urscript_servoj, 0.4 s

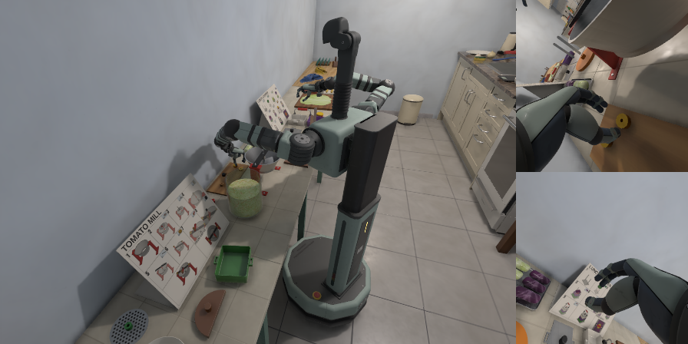R joints 165 81 34 123 40 11 -65, 520 -305 1102, 48 13 -86, 84 22 50, 29, tips 13 18 104, 20 60 106, 6 60 105, -8 34 55. L joints 102 26 36 64 7 -50 -109, 569 165 825, 0 -1 -100, 2 100 -1, 40, tips 13 -13 105, 20 -66 105, 6 -66 106, -8 -34 55. Torso joints 701. Base. Camera -485 868 1629, 64 -51 -57, -65 -76 -5
servoj([2.8869, 1.4054, 0.5931, 2.1467, 0.6921, 0.1882, -1.1326]) # right
rq_move(163) # right
set_thumb([0.013, 0.018, 0.104]) # right
set_index([0.020, 0.060, 0.106]) # right
set_middle([0.006, 0.060, 0.105]) # right
set_ring([-0.008, 0.034, 0.055]) # right
servoj([1.7752, 0.4484, 0.6314, 1.1240, 0.1165, -0.8746, -1.9083]) # left
rq_move(128) # left
set_thumb([0.013, -0.013, 0.105]) # left
set_index([0.020, -0.066, 0.105]) # left
set_middle([0.006, -0.066, 0.106]) # left
set_ring([-0.008, -0.034, 0.055]) # left
set_torso([0.701])
set_base([0.000, 0.000, 0.0000])

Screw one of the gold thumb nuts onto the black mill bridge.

set_middle([0.005, 0.060, 0.105]) # right
servoj([1.7024, 0.4304, 0.6311, 1.0792, 0.0841, -0.8547, -1.9167]) # left
rq_move(129) # left
set_thumb([0.013, -0.014, 0.105]) # left
set_middle([0.006, -0.065, 0.106]) # left
set_ring([-0.008, -0.034, 0.054]) # left
set_base([0.000, 0.000, -0.0002])
